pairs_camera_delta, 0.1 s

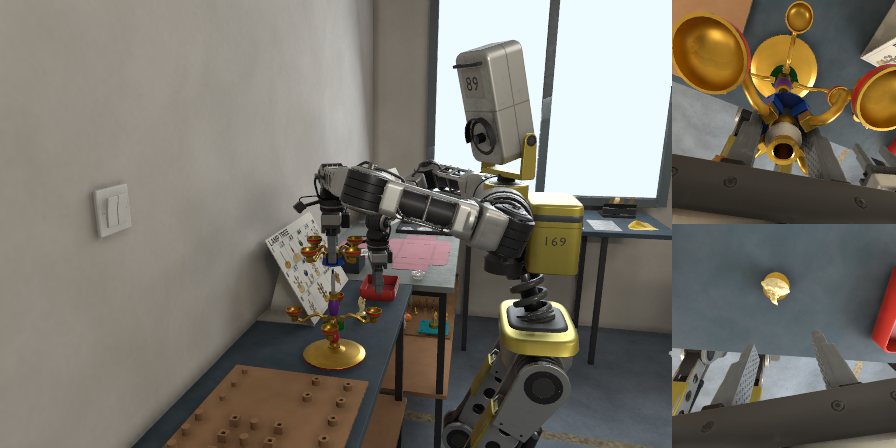R 128 193 1581, 1 97 24, -5 -23 97, 54. L -8 82 1317, 1 97 23, 8 -23 97, 39. Base. Camera 674, -1 -97 -24

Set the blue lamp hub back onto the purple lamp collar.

R: position x=-14 y=+15 z=+3 rotation rx=+0.1 ry=+0.1 rz=-0.7 | L: position x=+0 y=+9 z=+1 rotation rx=+0.2 ry=+0.3 rz=-0.1 grip=-9 | base forward=+0 left=+0 turn_left=+0.0
